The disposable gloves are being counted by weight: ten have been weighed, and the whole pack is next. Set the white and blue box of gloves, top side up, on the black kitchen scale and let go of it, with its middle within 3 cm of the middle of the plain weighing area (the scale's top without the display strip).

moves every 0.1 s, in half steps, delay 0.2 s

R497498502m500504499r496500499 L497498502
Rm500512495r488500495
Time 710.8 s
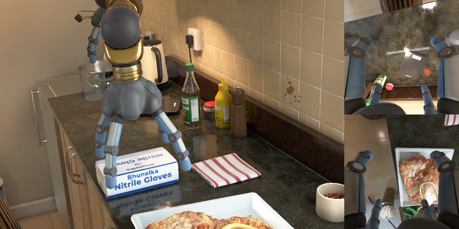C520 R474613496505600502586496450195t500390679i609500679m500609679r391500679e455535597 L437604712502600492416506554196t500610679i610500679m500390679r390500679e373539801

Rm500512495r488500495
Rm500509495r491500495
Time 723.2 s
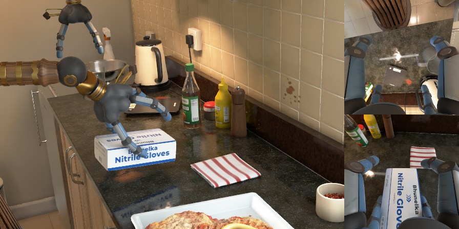C520 R471633596563571532487550414167t500407681i581500679m503594681r407497682e324568567 L402604741502600492416506554196t500610679i610500679m500390679r390500679e329532823

R485486608502478499500e518508502
R487488607503478498500e524512503
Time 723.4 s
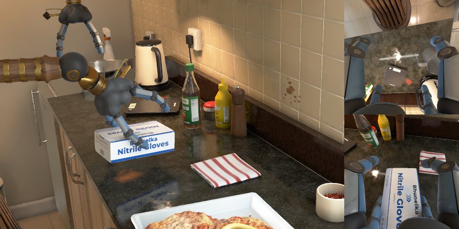C520 R470631608561570537495550414167t500407681i581500679m503594681r407497682e324568568 L402604741502600492416506554196t500610679i610500679m500390679r390500679e329532823

R489490606503478498500e529514507
R489490606502478499500e534516511
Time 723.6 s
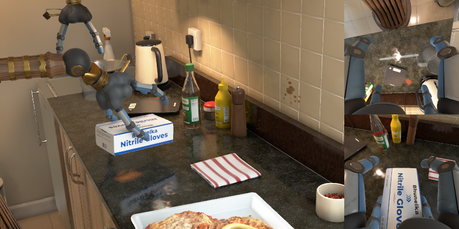C520 R469630617559570541500550414167t500407681i581500679m503594681r407497682e326569568 L402604741501600492416506554196t500610679i610500679m500390679r390500679e329531823

R490490608502478499500e537518516
R492490606502478499500e541522518
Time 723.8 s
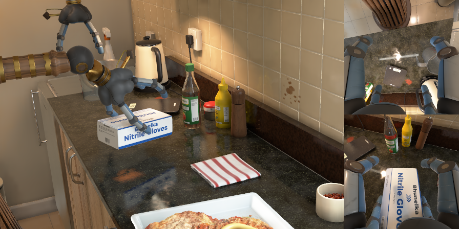C520 R468629632555568547510551415167t500407681i581500679m503594681r407497682e328570569 L402604741502600492416506554196t500610679i610500679m500390679r390500679e329532823

R494492607504478499500e545524525
R494492607504478499500e547524531
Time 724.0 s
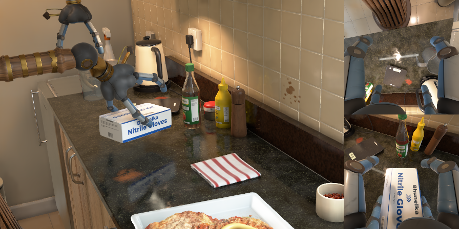C520 R467629644552568552517552416167t500407681i581500679m503594681r407497682e332572570 L402604741502600492416506554196t500610679i610500679m500390679r390500679e329531823

R495492609502478499500e550524536
R497494608502480499500e552526542
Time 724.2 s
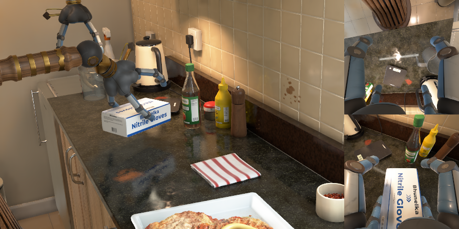C520 R467628656548567557524553419167t500407681i581500679m503594681r407497682e337574573 L402604741502600491416506554196t500610679i610500679m500390679r390500679e329532823

R500494605502480499500e552526549
R500494605502478499500e552524557
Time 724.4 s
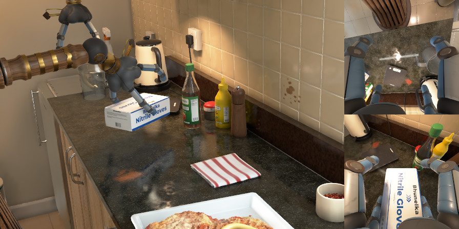C520 R467628669543566561531553421167t500407681i581500679m503594681r407497682e342577576 L402604741502600492416506554196t500610679i610500679m500390679r390500679e329531823

R502496607502478499500e552524564
R503496606503478498500
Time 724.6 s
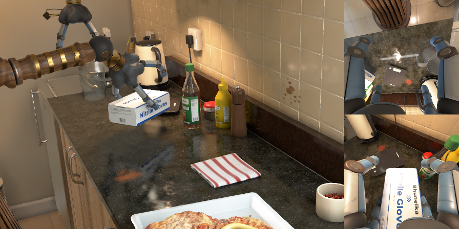C520 R467627681539565565537553424167t500407681i581500679m503594681r407497682e348580581 L402604741502600491416506554196t500610679i610500679m500390679r390500679e329532823

R505496605503478501500
R508496605501478502500
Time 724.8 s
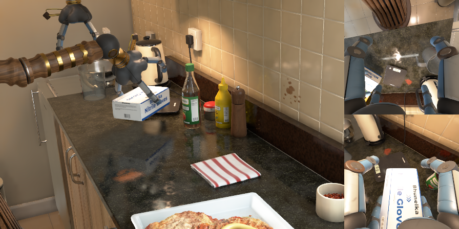C520 R467627693534564569544554428167t500407681i581500679m503594681r407497682e354582588 L402604741502600491416506554196t500610679i610500679m500390679r390500679e329531823

R510498606500478500500
R512502605500478500500
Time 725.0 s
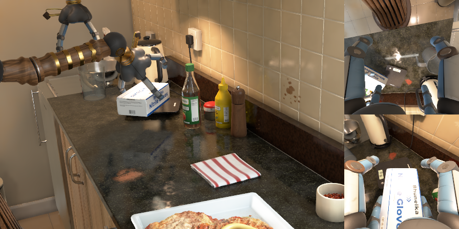C520 R468627705528563572550555433167t500407681i581500679m503594681r407497682e359584596 L402604741502600491416506554196t500610679i610500679m500390679r390500679e329532823

R515506603498480501500
R517508597497480499500
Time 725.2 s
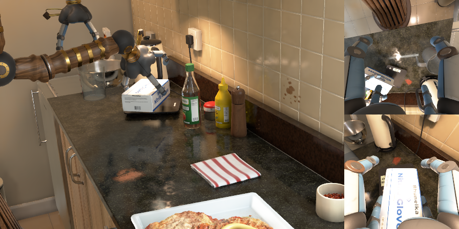C520 R470628717521563575556555438167t500407681i581500679m503594681r407497682e365586606 L402604741502600492416506554196t500610679i610500679m500390679r390500679e329532823

R517514583499482498500
R517524565500484500500
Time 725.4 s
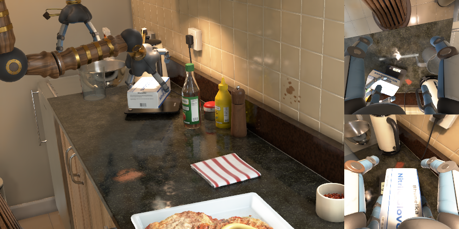C520 R472629729515563576560555442167t500407681i581500679m503594681r407497682e370586618 L402604741502600491416506554196t500610679i610500679m500390679r390500679e329532823

R515534541498488501500
R511538519498494501500
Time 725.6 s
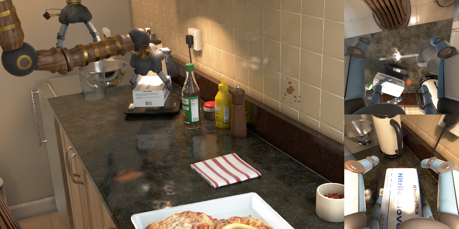C520 R474632738510563577565555447167t500407681i581500679m503594681r407497682e375585628 L402604741502600491416506554196t500610679i610500679m500390679r390500679e329532823

R504534502
R501524494499500498500
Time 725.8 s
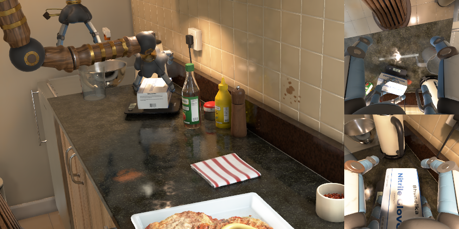C520 R475635742507563577566555449167t500407681i581500679m503594681r407497682e380583635 L402604741502600491416506554196t500610679i610500679m500390679r390500679e329532823

R498510494
hold
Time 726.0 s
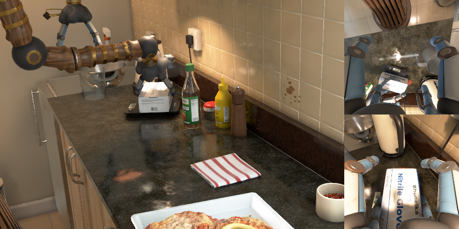C520 R476640743506563577567555450167t500407681i581500679m503594681r407497682e381582637 L402604741502600491416506554196t500610679i610500679m500390679r390500679e329532823

hold
hold
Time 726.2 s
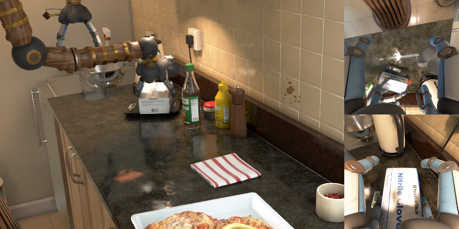C520 R476640742506563577567555450166t500407681i581500679m504593681r408496682e381582637 L401604741502600491416506554196t500610679i610500679m500390679r390500679e329532823

Rt500495498i510500499m500509498r491500498
Rm500515496r485500496
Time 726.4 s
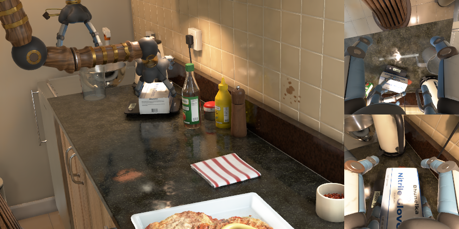C520 R476641742506563577567555450166t500407681i581500679m504593681r408496682e381582637 L401604741502600491416506554196t500610679i610500679m500390679r390500679e329532823

Ri509500499
Ri506500500m499514495r486501495
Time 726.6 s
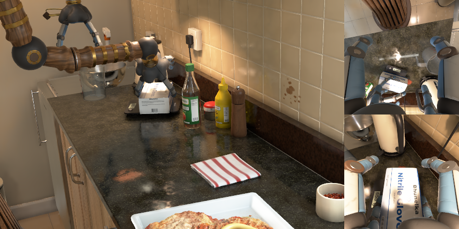C520 R476641743506564577567555450172t500405680i586500679m504596681r405496681e381582637 L401604741502600491416506554196t500610679i610500679m500390679r390500679e329532823

R499500498i505500500m498514494r486502494
Ri504500500m497514494r486503494
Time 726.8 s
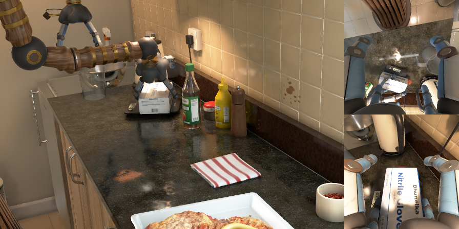C520 R476641742506564577567555450184t500403679i591500678m504606678r395496678e381582637 L401604741502600491416506554196t500610679i610500679m500390679r390500679e329532823

Ri504500500m497514493r486503493
Rm498514493r486502493
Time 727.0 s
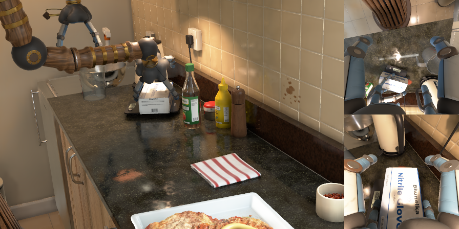C520 R476641743506564577567555450193t500402679i594500679m503614675r387497675e381582637 L401604741502600491416506554196t500610679i610500679m500390679r390500679e329532823

Rm499513492r487501492
Rm500510494r490500494
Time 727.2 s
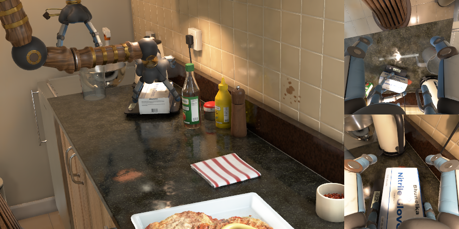C520 R476641743506564577567555450195t500402679i596500679m501623671r379499671e381582637 L401604741502600491416506554196t500610679i610500679m500390679r390500679e329532823

Rt500501500m500508495r493500496
Rt500502500
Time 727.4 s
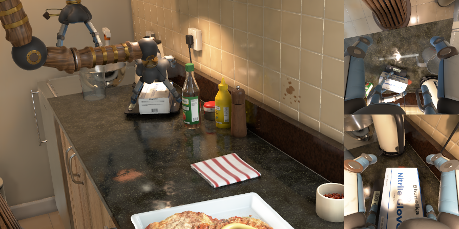C520 R476641743506564577567555450195t500402679i597500679m500631666r371500667e381582637 L401604741502600491416506554196t500610679i610500679m500390679r390500679e329532823

Rt500503500r497500499
Rt500503500r497500499
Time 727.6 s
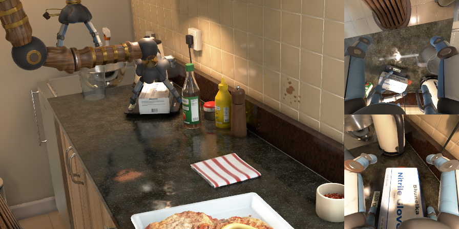C520 R476641743506564577567555450195t500403678i597500679m500635664r367500664e381582637 L401604741502600491416506554196t500610679i610500679m500390679r390500679e329532823

hold
R499498496t500502499
hold
Rt500502499
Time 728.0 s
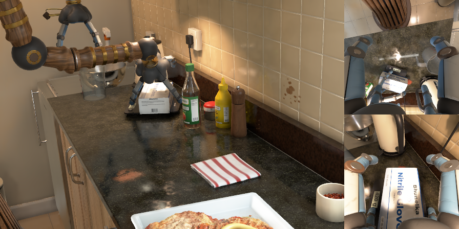C520 R476641743506564577567555450195t500406678i597500679m500637663r363500663e381582637 L401604741502600491416506554196t500610679i610500679m500390679r390500679e329532823

Rt500503500
Rt500502500
R497486492
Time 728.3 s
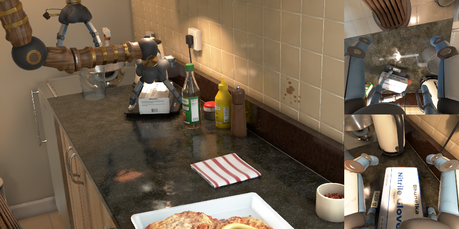C520 R476641742506564577567555450195t500407678i597500679m500637663r363500663e381582637 L401604741502600491416506554196t500610679i610500679m500390679r390500679e329532823

R497462485
R493440471
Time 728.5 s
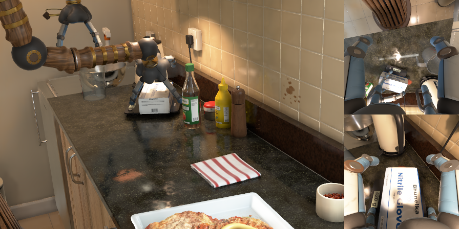C520 R476641742506564577567555450195t500409678i597500679m500637663r363500663e381582637 L401604741502600491416506554196t500610679i610500679m500390679r390500679e329532823

R489424455
R480426437
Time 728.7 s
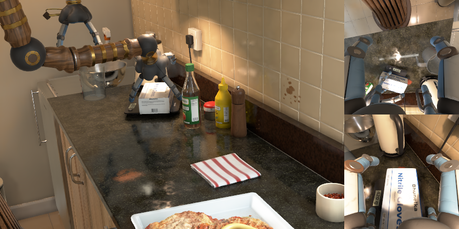C520 R476637741507564577567554449195t500410678i597500679m500637663r363500663e380583636 L401604741502600491416506554196t500610679i610500679m500390679r390500679e329532823

R469440425
R461456416
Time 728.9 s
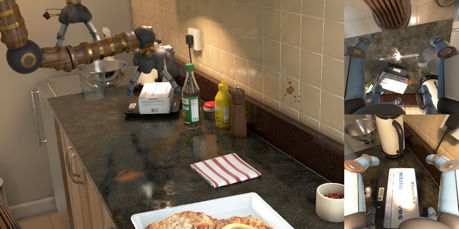C520 R474627735507564577567554449195t500409678i597500679m500637663r363500663e378584632 L401604741502600491416506554196t500610679i610500679m500390679r390500679e329532823

R456466412
R455476410
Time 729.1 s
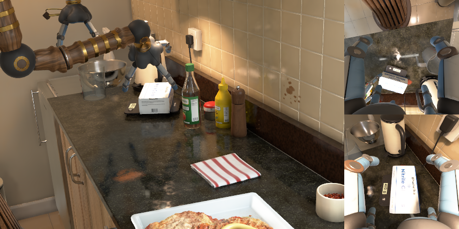C520 R470621727507564577567554449195t500409678i597500679m500637663r363500663e375585625 L401604741502600491416506554196t500610679i610500679m500390679r390500679e329532823

R455482410e463498419
R457488418e466496424
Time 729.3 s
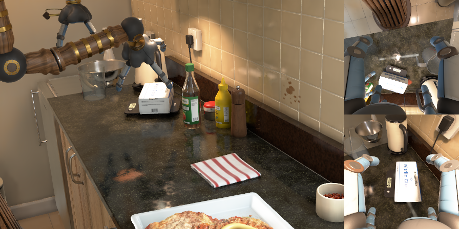C520 R465618717507564577567554449195t500409678i597500679m500637663r363500663e370586617 L401604741502600491416506554196t500610679i610500679m500390679r390500679e329532823

R464492435
R476496456
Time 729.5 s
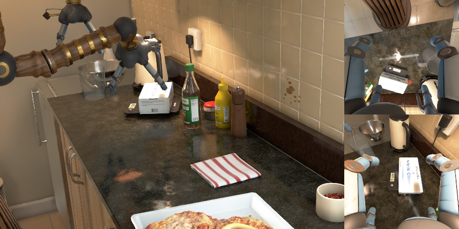C520 R461616708507564577567554449195t500409678i597500679m500637663r363500663e365586608 L401604741502600491416506554196t500610679i610500679m500390679r390500679e329531823

R488498479
hold
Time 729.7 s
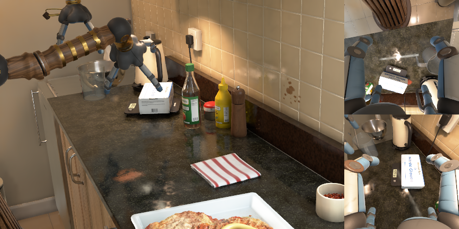C520 R457616702507564577567554449195t500409678i597500679m500637663r363500663e361585600 L401604741502600491416506554196t500610679i610500679m500390679r390500679e329532823

hold
hold
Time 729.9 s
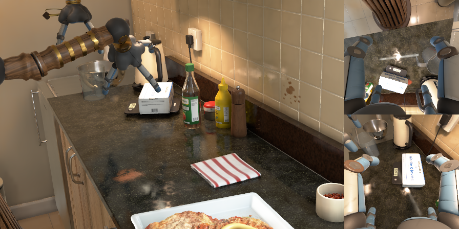C520 R456615701507563577567554449195t500409678i597500679m500637663r363500663e360585598 L401604741502600491416506554196t500610679i610500679m500390679r390500679e329532823

hold
hold
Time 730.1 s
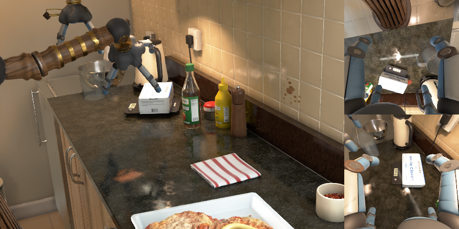C520 R456616701506563577567555450195t500409678i597500679m500637663r363500663e360585598 L402604741502600491416506554196t500610679i610500679m500390679r390500679e329532823

R497500495
hold
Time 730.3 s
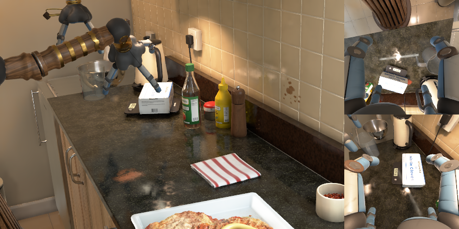C520 R456615701506563577567555450195t500409678i597500679m500637663r363500663e360585598 L402604741502600491416506554196t500610679i610500679m500390679r390500679e329532823

hold
hold
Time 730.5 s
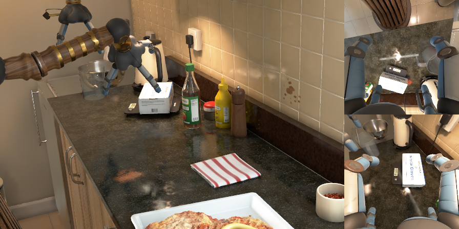C520 R456616701506563577567555450195t500409678i597500679m500637663r363500663e360585598 L401604741502600491416506554196t500610679i610500679m500390679r390500679e329532823

hold
hold
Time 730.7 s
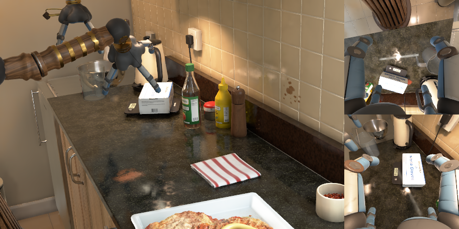C520 R456616701506563577567555450195t500409678i597500679m500637663r363500663e360585598 L401604741502600491416506554196t500610679i610500679m500390679r390500679e329532823

hold
hold
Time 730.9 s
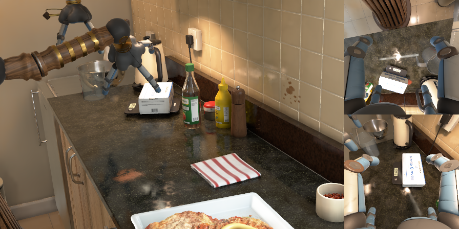C520 R456616701506563577567555450195t500409678i597500679m500637663r363500663e360585598 L401604741502600491416506554196t500610679i610500679m500390679r390500679e329532823

hold
hold
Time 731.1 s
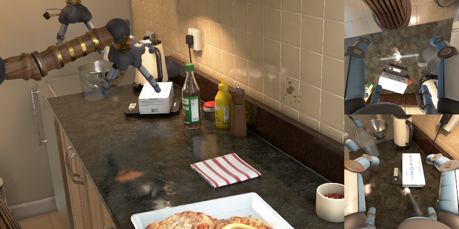C520 R456616701506563577567555450195t500409678i597500679m500637663r363500663e360585598 L401604741502600491416506554196t500610679i610500679m500390679r390500679e329532823

hold
hold
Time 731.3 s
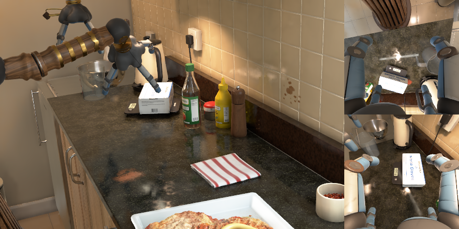C520 R456616701506563577567555450195t500409678i597500679m500637663r363500663e360585598 L401604741502600491416506554196t500610679i610500679m500390679r390500679e329532823

done
